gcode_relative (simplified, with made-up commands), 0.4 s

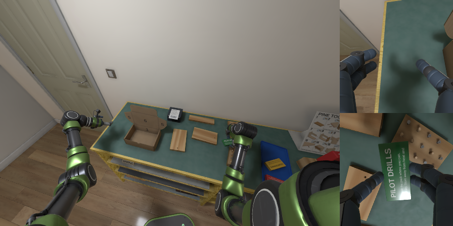R 492 -478 129, 0 -18 -98, -100 -1 0, 40, tips 0 -29 145, 12 28 146, -12 29 146. L 765 360 170, 70 -17 -69, -43 -88 -22, 65, tips 0 42 145, 12 -41 146, -12 -41 147. Base. Camera 115 -12 840, 70 -10 -71, -15 -99 0

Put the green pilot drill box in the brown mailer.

T1 G91 G1 X20.9 Y108.7 Z11.7 A0.2 B-0.1 C10.0 S25.2
T2 G91 G1 X0.0 Y0.3 Z-0.1 A0.0 B0.0 C0.0 S65.7
